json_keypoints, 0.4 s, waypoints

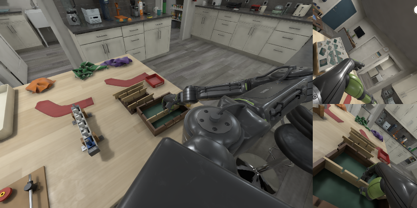R 259 -492 51, 7 2 -100, 92 -40 6, 17, tips 15 31 125, 23 62 125, 7 63 126, -10 40 66, -21 39 59. L 505 139 530, 73 -67 8, -68 -74 2, 96, tips 15 12 123, 21 -106 124, 4 -106 125, -13 -107 122, -28 -104 102. Base. Head -57 46. Camera 64 -69 585, 37 -58 -72, -84 -54 0
{"right": {"points": [250.4, -494.6, 171.2, 241.9, -485.0, 50.4, 275.5, -499.7, 52.5], "thumb": [14.8, 30.8, 124.5], "index": [23.3, 62.4, 125.4], "middle": [6.8, 62.8, 125.5], "ring": [-9.7, 40.1, 66.0], "little": [-21.0, 39.4, 59.4]}, "left": {"points": [417.3, 219.5, 520.4, 466.1, 96.0, 531.3, 544.7, 181.3, 528.8], "thumb": [15.0, 12.0, 123.1], "index": [21.1, -105.6, 124.2], "middle": [4.0, -106.2, 125.3], "ring": [-12.6, -106.9, 121.5], "little": [-28.1, -104.4, 102.2]}, "base": [0.0, 0.0, 0.000], "head": [-1.000, 0.809]}

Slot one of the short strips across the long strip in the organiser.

{"right": {"points": [262.2, -493.8, 215.9, 253.5, -484.2, 95.2, 287.4, -499.0, 97.2], "thumb": [14.7, 31.0, 124.5], "middle": [6.8, 62.7, 125.5], "ring": [-9.8, 39.9, 65.9], "little": [-20.8, 39.4, 59.6]}, "left": {"points": [417.2, 219.5, 520.5, 466.0, 95.9, 531.4, 544.6, 181.3, 528.8]}, "base": [0.0, 0.1, 0.000]}
